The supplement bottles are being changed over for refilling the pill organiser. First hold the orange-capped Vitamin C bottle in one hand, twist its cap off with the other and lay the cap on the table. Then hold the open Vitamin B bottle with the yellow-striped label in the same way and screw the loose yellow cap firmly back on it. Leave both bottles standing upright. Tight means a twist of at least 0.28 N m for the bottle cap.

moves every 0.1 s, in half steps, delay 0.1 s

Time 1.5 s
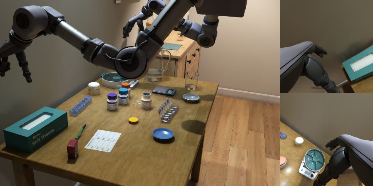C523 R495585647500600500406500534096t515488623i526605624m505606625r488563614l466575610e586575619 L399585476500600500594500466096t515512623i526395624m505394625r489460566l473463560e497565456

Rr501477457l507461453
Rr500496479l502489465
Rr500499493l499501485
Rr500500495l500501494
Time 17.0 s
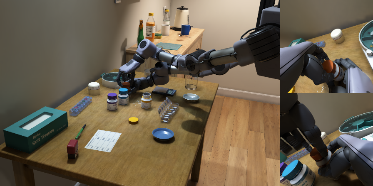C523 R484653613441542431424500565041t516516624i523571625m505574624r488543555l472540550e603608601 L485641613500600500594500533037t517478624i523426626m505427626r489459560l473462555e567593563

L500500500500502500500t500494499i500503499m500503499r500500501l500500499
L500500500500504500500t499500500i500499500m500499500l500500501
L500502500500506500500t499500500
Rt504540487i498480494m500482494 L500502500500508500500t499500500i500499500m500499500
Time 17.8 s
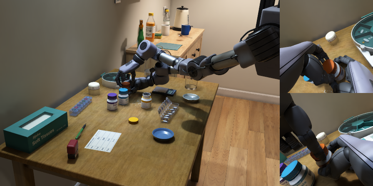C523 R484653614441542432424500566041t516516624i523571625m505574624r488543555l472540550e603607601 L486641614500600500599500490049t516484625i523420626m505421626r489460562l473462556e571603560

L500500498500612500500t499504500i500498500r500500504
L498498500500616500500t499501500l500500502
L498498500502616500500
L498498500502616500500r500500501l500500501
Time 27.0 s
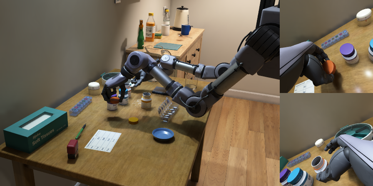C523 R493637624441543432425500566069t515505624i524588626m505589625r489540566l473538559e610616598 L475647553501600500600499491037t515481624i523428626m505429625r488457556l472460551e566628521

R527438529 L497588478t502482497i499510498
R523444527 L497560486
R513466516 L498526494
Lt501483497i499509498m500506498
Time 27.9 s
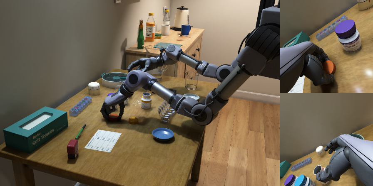C523 R497628628441542431424500565069t515505624i524588626m505589625r489540566l473538559e612618599 L474657551500600500600500492038t515482624i523428625m505429625r488457556l472460551e570632516

L500502500500494500500m500499500
L502502500500494500500t500501500i500499500
L502502500500494500500i500499500m500499500
L502498500t501504500i500496500m500496500
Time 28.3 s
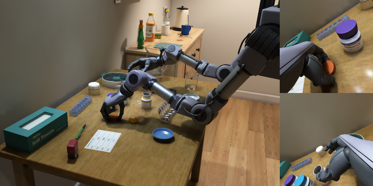C523 R497628628441542431424500565069t515505624i524588626m505589625r489540566l473538559e612618599 L474657550499600500600501496041t515483624i523427626m505427625r488457556l472460551e570631516

L502488502t501508500i501491500m500491500r500501504l500501503
L504472500t501508500i501490500m500491500r500501505l500501504
L514452497t500503500i501494500r500501506l500501504
L534448491t500499500i500499500m500498500r500501505l500501505
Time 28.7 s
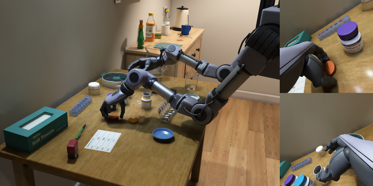C523 R497628628441542431424500565069t515505624i524588626m505589625r489540566l473538559e612618600 L475652550499600500600501496058t516491624i524417626m505418625r488458560l473461554e569631517

L563464484500504498500r500501505l500501504
L587484475500506498500r500501504l500501504
L597492470500506498500
L585494475498506500500
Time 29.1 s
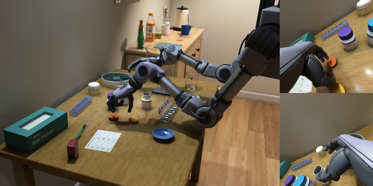C523 R497628628441542431424500565069t515505624i524588626m505589625r489540566l473538559e612618600 L491647546500600501600500493056t516489624i524418626m505418625r489460566l473462559e580637513

L548496486
hold
L498500500500500498500
hold
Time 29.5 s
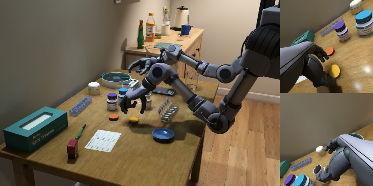C523 R497628628441542431424500565069t515505624i524588626m505589625r489540566l473538559e612618600 L497646544499600500600501492056t516489624i524418626m505418625r489460566l473462559e586638513

L502510500
L500538502500500498500
L500560502
L500556502
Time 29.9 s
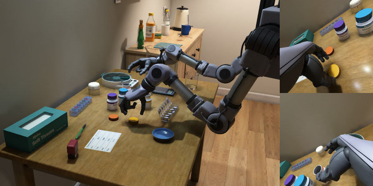C523 R497628628441542431424500565069t515505624i524588626m505589625r489540566l473538559e612618599 L497653544501600500600499492056t516489624i524418626m505418625r489460566l473462559e587639511

L500534500
L500514500
L500504500
hold
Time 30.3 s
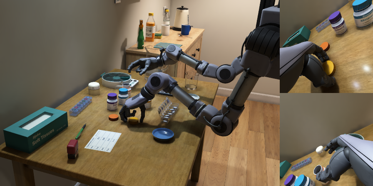C523 R497628628441542431424500565069t515505624i524588626m505589625r489540566l473538559e612618599 L497657544501600500600499492056t516489624i524418626m505418625r489460566l473462559e589640510

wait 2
L500500500500498500500m500501500
L500500500500496500500t499496500i500504500m500504500
L500500500500494500500t499492500i499507500m500507500
Lt500489500i499510500m500510500
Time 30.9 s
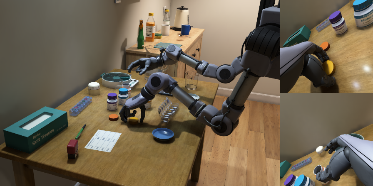C523 R497628628441542431424500565069t515505624i524588626m505589625r489540566l473538559e612618599 L497657544500600500600500494049t515486624i523421626m505421625r489460566l473462559e589640511

Lt500496500i500505500m500505500
L500500500500502500500t500497500i500505500m500505500
L500500500500504500500t500494499i500504499m500503499
L500496500500506500500t502478495i499511498m500510497r500500497l500500498
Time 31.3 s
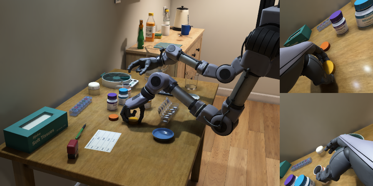C523 R497628628441542431424500565069t515505624i524588626m505589625r489540566l473538559e612618599 L497657544500600500600500493039t515482625i523427626m505427625r489460566l473462559e589640511

L500482500t503465488i499516495m500515494
L498462504t503468490i499515496r500500497l500500497
L491436524502508500500t503472492m500515495r500500497
L486420549500518498500t502481496i499511498m500511497l500500498
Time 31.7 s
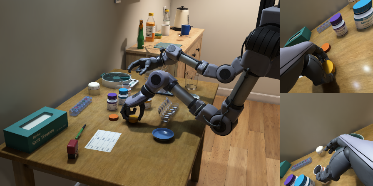C523 R497628628441542431424500565069t515505624i524588626m505589625r489540566l473538559e612618599 L497650546500600500599500490036t514479624i523428625m505427625r489460562l473462556e586638513

L479418573500528498500t502484497i499509499m500509498r500500497l500500498
L477428587500534500500t502486497i499508499m500508498r500499497l500500498
L476434593500538500500t502488498i500507499m500507499l500499498
L477438589500536500500t501490498i500506499m500506499r500499497l500499498
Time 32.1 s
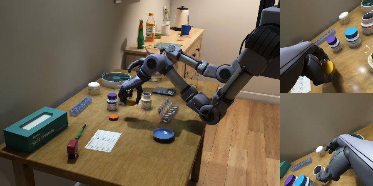C523 R497628628441542432424500566069t515505624i524588626m505589625r489540566l473538559e612618599 L492634563501600500595499467037t515480624i523428626m505427625r488459559l473462554e576630528

L484458557502522500500l500499498
L495486520502508500500t501490498i500505499m500505498r500499498l500499498
Lt501489498m500506498
Lt501488498i500506499r500499499l500499499
